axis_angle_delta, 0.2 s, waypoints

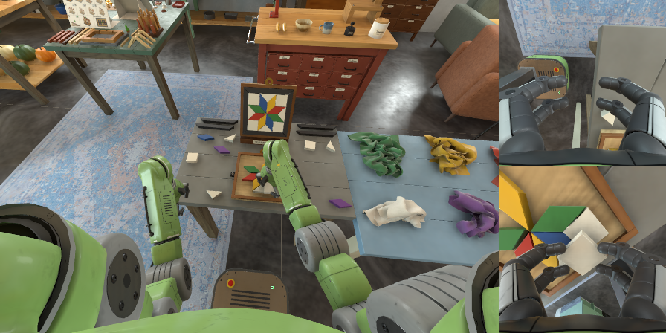R 498 -49 53, -1 -1 -100, -67 -74 1, 41, tips 19 -30 131, 18 27 131, -18 27 131, -18 -28 131. L 385 318 66, 0 0 -100, 100 0 0, 41, tips 18 29 130, 18 -29 131, -18 -28 131, -18 29 131. Base. Camera 103 7 802, 55 5 -83, 9 -100 0

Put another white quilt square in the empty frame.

right position: 0.8 5.7 -0.3; rotation: 0.31 -0.24 -0.92 1.6; gripper: 2.6; thumb: -0.1 0.7 -0.3; index: 0.0 -1.1 -0.4; middle: 0.0 -1.1 -0.4; ring: 0.0 1.0 -0.4
left position: 0.0 0.0 0.0; rotation: -0.66 0.75 0.07 0.1; gripper: 4.1; thumb: 0.0 -0.1 0.0; index: 0.0 0.0 0.0; middle: 0.0 0.0 0.0; ring: 0.0 0.0 0.0
base: 0.0 0.0 0.0
